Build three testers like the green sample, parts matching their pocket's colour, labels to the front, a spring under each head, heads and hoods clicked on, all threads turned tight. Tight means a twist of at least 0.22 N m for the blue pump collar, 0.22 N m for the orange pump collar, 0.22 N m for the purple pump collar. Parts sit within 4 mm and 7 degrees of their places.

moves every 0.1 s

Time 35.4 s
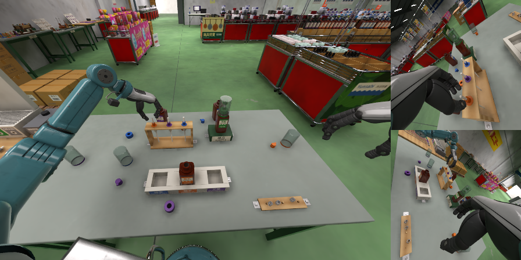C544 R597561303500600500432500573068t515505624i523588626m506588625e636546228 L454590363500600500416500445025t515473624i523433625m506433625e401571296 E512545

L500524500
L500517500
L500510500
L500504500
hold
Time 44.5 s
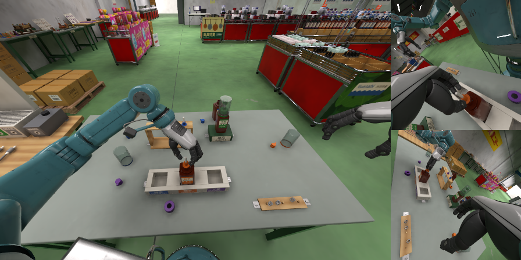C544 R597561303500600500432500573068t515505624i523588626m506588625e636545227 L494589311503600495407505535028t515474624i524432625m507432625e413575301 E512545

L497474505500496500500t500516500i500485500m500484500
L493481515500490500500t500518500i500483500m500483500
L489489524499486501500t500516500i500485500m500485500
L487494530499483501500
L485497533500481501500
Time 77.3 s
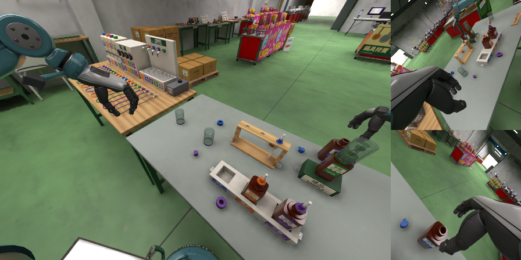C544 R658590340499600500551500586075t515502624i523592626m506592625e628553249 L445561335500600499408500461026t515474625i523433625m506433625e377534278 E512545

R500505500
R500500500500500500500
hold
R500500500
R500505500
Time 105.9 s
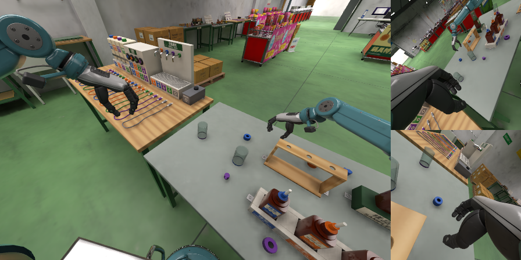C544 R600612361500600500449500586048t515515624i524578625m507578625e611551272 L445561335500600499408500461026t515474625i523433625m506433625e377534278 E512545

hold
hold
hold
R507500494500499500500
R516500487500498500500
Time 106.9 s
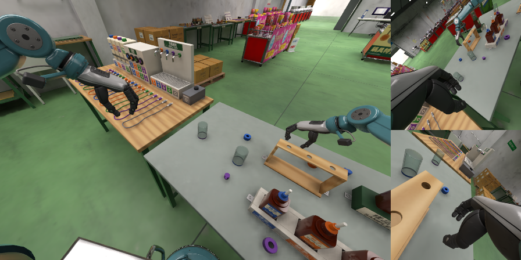C544 R618612346500600500441500581048t515515624i524578625m507578625e622552260 L445561335500600499408500461026t515474625i523433625m506433625e377534278 E512545

R537506469499495500500e511500483
R535509471499494500500e507500488
R532510474500495500500
R523513481500496500500
R514513489500497500500
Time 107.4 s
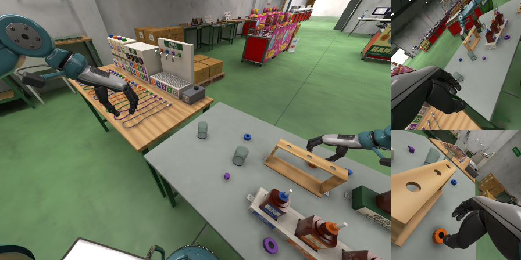C544 R636617332500600500434500575048t515515624i524578625m507578625e626554253 L445561335500600499408500461026t515474625i523433625m506433625e377534278 E512545

R505509496
hold
R500500500
hold
R500501500
R500504500
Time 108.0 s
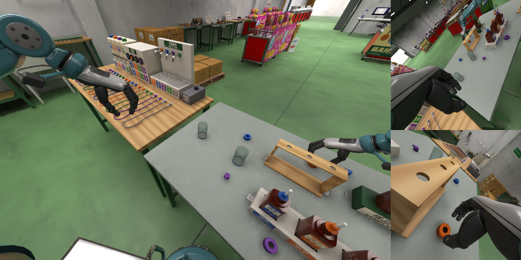C544 R637619331500600500433500574048t515515624i524578625m507578625e625555254 L445561335500600499408500461026t515474625i523433625m506433625e377534278 E512545

R501509500499500500500
R501514500
R500517500
R500517500
R500514500
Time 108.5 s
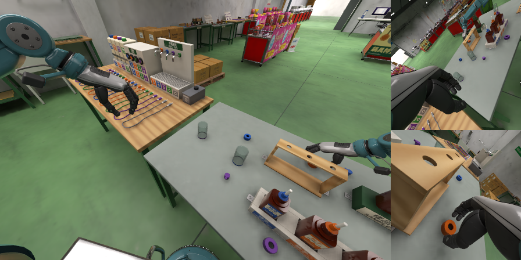C544 R637627331500600499433500574048t515515624i524578625m507578625e622559257 L445561335500600499408500461026t515474625i523433625m506433625e377534278 E512545

R500510500
R501506500
R501503500
hold
hold
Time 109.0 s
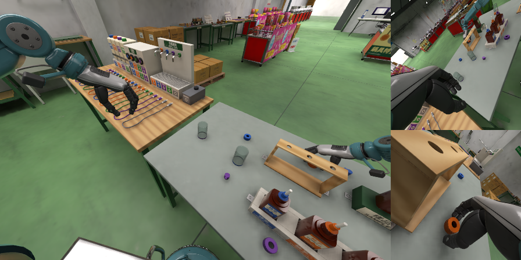C544 R637630331500600500433500574048t515515624i524578625m507578625e620561258 L445561335500600499408500461026t515474625i523433625m506433625e377534278 E512545

Rt500504500i500498500m500498500
Rt500506500i500495500m500496500
R500500500m500496500
Rt500504500i500496500m500496500
Rt500504500i500496500m500496500
Ri500496500m500496500
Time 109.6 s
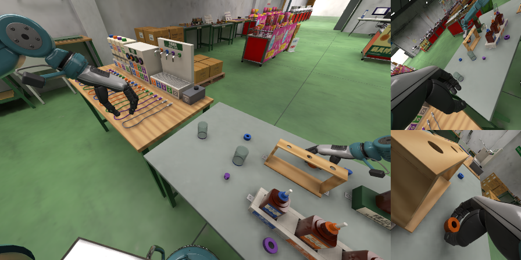C544 R637630331500600500433500574036t515522624i524572625m506573625e621561258 L445561335500600499408500461026t515474625i523433625m506433625e377534278 E512545

Rt500503500i500496500m500496500
Rt500504500i500496500m500496500
Rt500499500i500501500m500496500
Rt500501500i499500500m500501500
Rt500507498i499497499m500499499
Rt501513498i499494499m500497499
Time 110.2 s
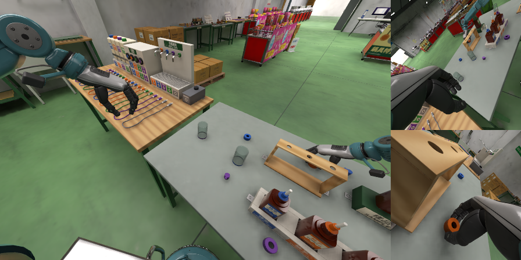C544 R637630331500600499433500574032t515523624i524570625m507570625e621561258 L445561335500600499408500461026t515474625i523433625m506433625e377534278 E512545

R500499500t501510498i500495499
R500494500t501509498i499494499m500495499
R500488500t501509498i499494499
R500483500t501510498i499493499m500494498
R500480500t501511498
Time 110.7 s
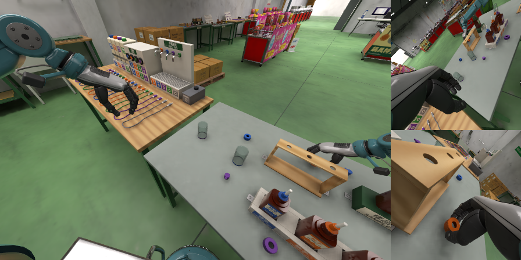C544 R637625331500600500433500574029t515525624i524569625m507569625e623558256 L445561335500600499408500461026t515474625i523433625m506433625e377534278 E512545

R500487500
R500495500t501512497
hold
Rt501513497i499493498
R499499500m499494498
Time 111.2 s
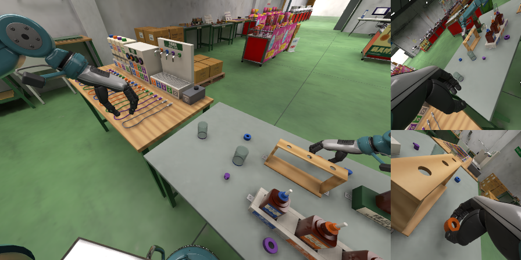C544 R637622331500600500433500574029t515525624i524569625m507569625e624557255 L445561335500600499408500461026t515474625i523433625m506433625e377534278 E512545

R495491500t501513497
R490480499
R484468499e513481482
R479460499t501514496i499492498m500494498e512477481
R476456498t501515496m500493498
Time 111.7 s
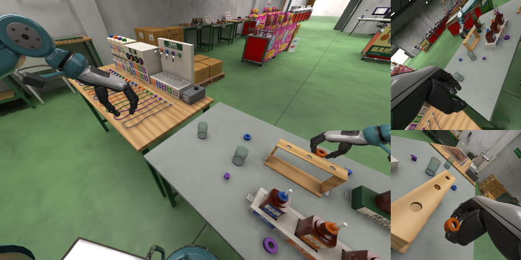C544 R629607330500600500433501574028t515525624i524569625m506568625e629550248 L445561335500600499408500461026t515474625i523433625m506433625e377534278 E512545

R475455498
R474455499
R473456499
R471457498
R469459499
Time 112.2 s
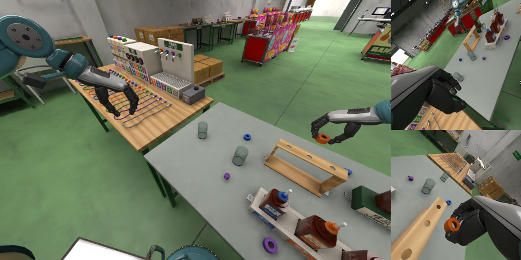C544 R614583329500600500433500574028t515525624i524568625m506568625e632541243 L445561335500600499408500461026t515474625i523433625m506433625e377534278 E512545

R470468499e500486500
R472480499
R478498499
R484514499
R492522499
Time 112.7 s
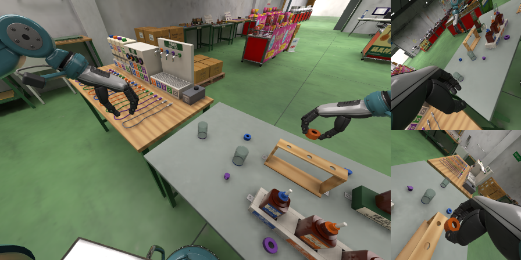C544 R603580329500600499433501574028t515525624i524569625m506568625e632538243 L445561335500600499408500461026t515474625i523433625m506433625e377534278 E512545

R497522500
R499514500
R500505500501500500500
hold
hold
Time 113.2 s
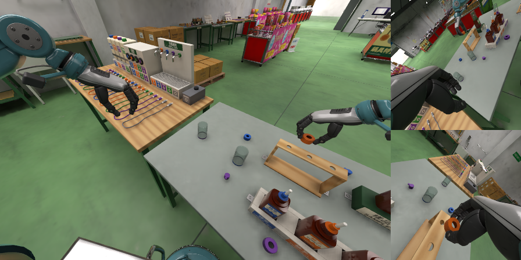C544 R602585329500600500433500574028t515525624i524568625m506568625e632541243 L445561335500600499408500461026t515474625i523433625m506433625e377534278 E512545

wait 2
B500500497
B499501490
B498503479
B497505467
B496507456
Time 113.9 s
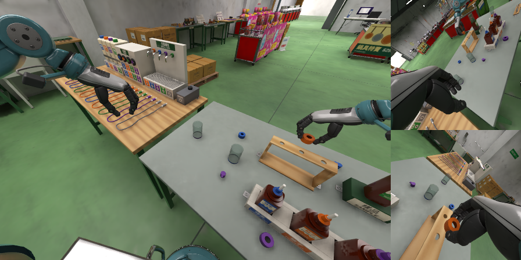C544 R602585329500600500433500574028t515525624i524569625m506568625e632541243 L445561335500600499408500461026t515474625i523433625m506433625e377534278 E512545

B496509447
B496510439
B495510433
B494511429
B494512426
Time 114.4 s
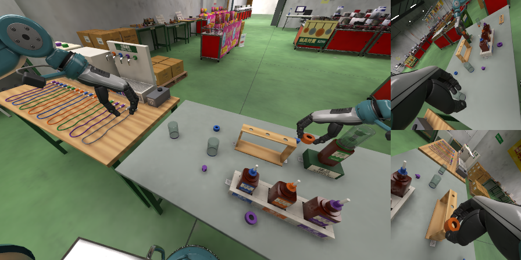C544 R602585329500600500433500574028t515525624i524569625m506568625e632540242 L445561335500600499408500461026t515474625i523433625m506433625e377534278 E512545

B495512424
B495512424
B494512427
B494511431
B495510436
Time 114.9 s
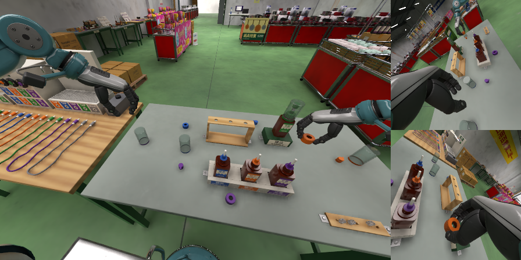C544 R602585329500600500433500574028t515525624i524569625m506568625e632541239 L445561335500600499408500461026t515474625i523433625m506433625e378534281 E512545

B496509443
R500500501 B497507452
B497506462
B498504472
B499503483
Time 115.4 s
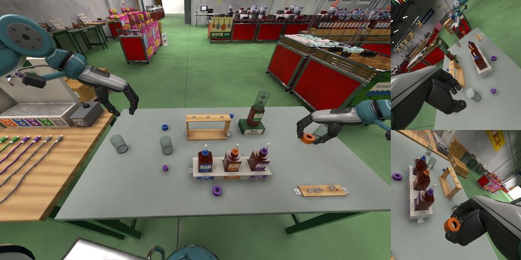C544 R602584329500600500433500574028t515525624i524569625m506568625e632541243 L445561335500600499408500461026t515474625i523433625m506433625e377534278 E512545

hold
hold
hold
hold
hold
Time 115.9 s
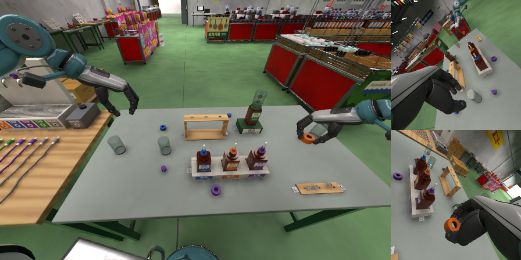C544 R602584329500600500433500574028t515525624i524569625m506568625e632540243 L445561335500600499408500461026t515474625i523433625m506433625e377534278 E512545

hold
R490497499500494500500
R481493499500488500500
R474491499500485500500
R472491499500483500500
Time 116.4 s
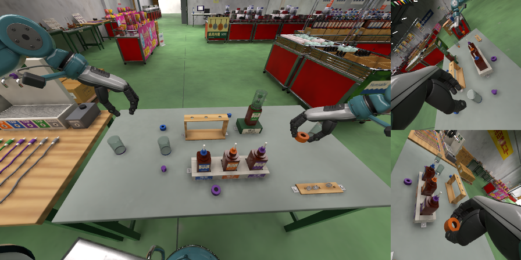C544 R594582328500600500421500561028t515525624i524569625m506568625e631540246 L445561335500600499408500461026t515474625i523433625m506433625e377534278 E512545

R470491498500482500500
R471491498500482500500
R471492498500482500500
R470493498499482500500
R470493499499483500500e488495520
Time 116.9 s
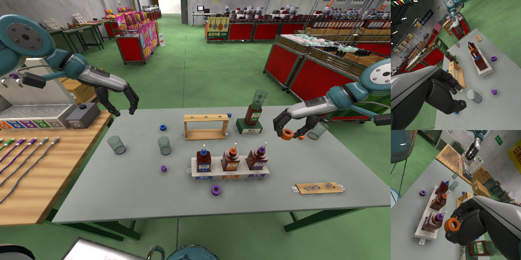C544 R578577327500600500405500531028t515525624i524569625m506568625e626540256 L445561335500600499408500461026t515474625i523433625m506433625e377534278 E512545

R470493499500483500500
R470493498500482500500
R470494498500482501500
R470495499500483501500
R470496498500483500500
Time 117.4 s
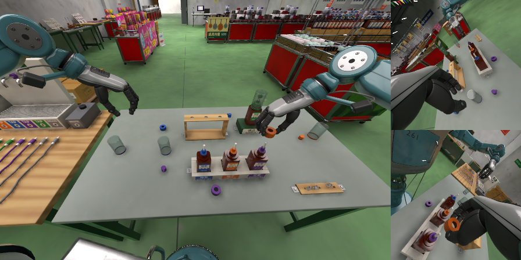C544 R561574326500600500400500499028t515525624i524569625m506568625e618539267 L445561335500600499408500461026t515474625i523433625m506433625e377534278 E512545

R470497498500482500500
R470498498500482500500e478496521
R469501498500482500500e477496520
R470503499500483500500
R471508499500483500500
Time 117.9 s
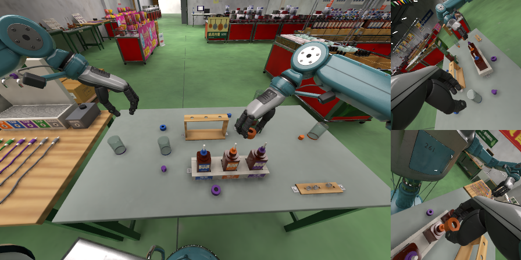C544 R545574325500600500406500466028t515525624i524569625m506568625e606538278 L445561335500600499408500461026t515474625i523433625m506433625e377534278 E512545

R474512498500483500500t502514497i498491498
R482517498500484500500
R490518499500487500500
R496511500500493500500
hold
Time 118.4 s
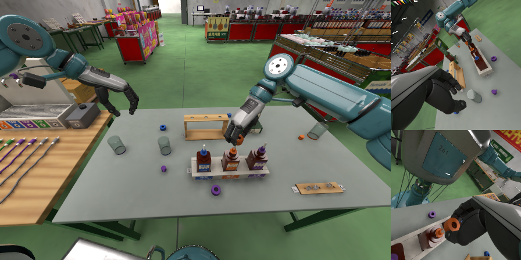C544 R538581325500600500416500446029t515525624i523568625m506568625e596542284 L445561335500600499408500461026t515474625i523433625m506433625e377534278 E512545

hold
R501505500
R501509501
R500509501500500499500
R500508500
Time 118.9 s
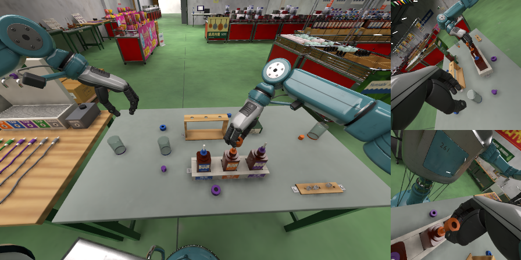C544 R538584325501600500416500446029t515525624i523568625m506568625e596543284 L445561335500600499408500461026t515474625i523433625m506433625e377534278 E512545

R500511499
R500515500
R500519500e501507499
R500521500e501507499
R500519500
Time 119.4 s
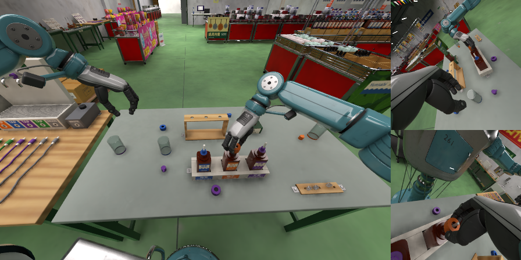C544 R538594325501600500416501446029t515525624i523568625m506568625e596546284 L445561335500600499408500461026t515474625i523433625m506433625e377534278 E512545

R500515500
R500509500
R500505500
Rt500515496m501494498
hold
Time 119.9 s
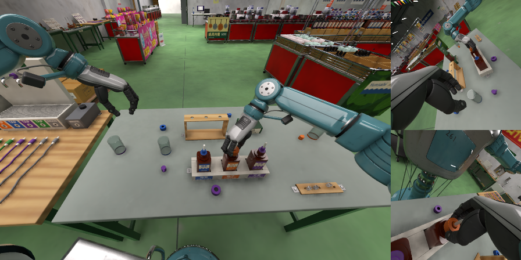C544 R538597325501600500416500446029t515525624i523568625m506568625e596549284 L445561335500600499408500461026t515474625i523433625m506433625e377534278 E512545

hold
hold
hold
R501501500500521500500
R501501500501541500500
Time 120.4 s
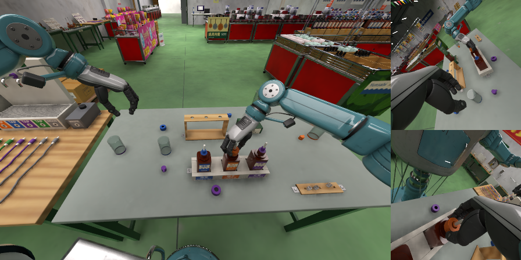C544 R538597325501600500410501456029t514525624i523568625m507568625e599549282 L445561335500600499408500461026t515474625i523433625m506433625e377534278 E512545

R501500500501545500500e536497475
R500500500500541501500
R500501501500535501500t503515497i499492498
R500500500500530501500
R501500500500527500500e513490489
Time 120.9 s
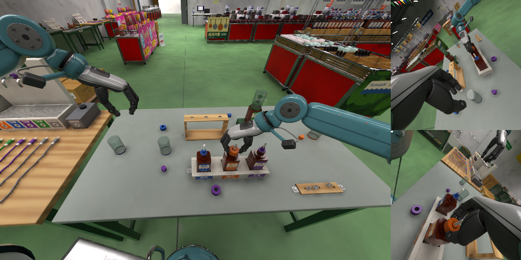C544 R538597325500600500405501530029t514525624i524568625m507568625e613547272 L445561335500600499408500461026t515474625i523433625m506433625e377534278 E512545

R500501500500526500500
R500501501500526500500
R501501500500527500500
R501501500500527500500
R500501500500527500500t504515496m499493498
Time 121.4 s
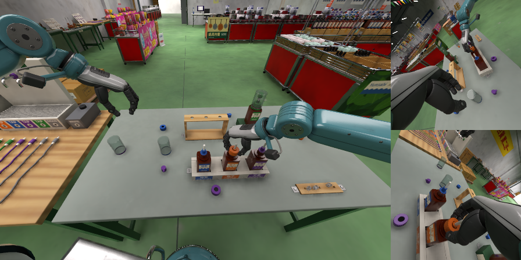C544 R538597325501600500430501572029t514525624i524568625m507568625e616544269 L445561335500600499408500461026t515474625i523433625m506433625e377534278 E512545

R500501500500527500500
R500501500500527500500
R500501501500527500500e493501507
R500501501501527500500
R500501500500531500500
